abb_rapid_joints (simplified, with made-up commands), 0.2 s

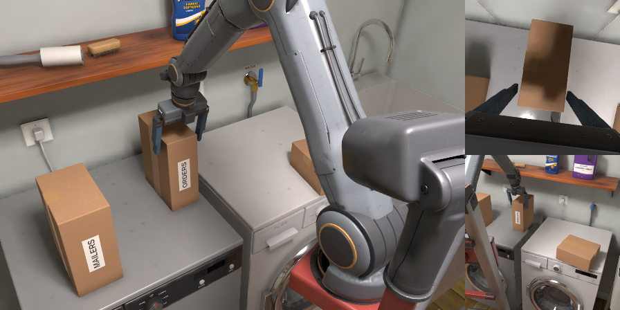R joints 14 30 104 -1 29 2, 632 -160 1081, 27 -7 -96, -26 -96 0, 128. Torso joints 787. Camera -147 538 1774, 52 -63 -58, -76 -65 3
MoveAbsJ [14.1,30.2,104.5,-0.7,28.9,1.8], v10, fine, tool0;
g_MoveTo 128.0;
Set_torso [787.1];

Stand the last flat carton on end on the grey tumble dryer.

MoveAbsJ [14.1,29.1,104.5,-0.7,30.0,1.8], v30, fine, tool0;
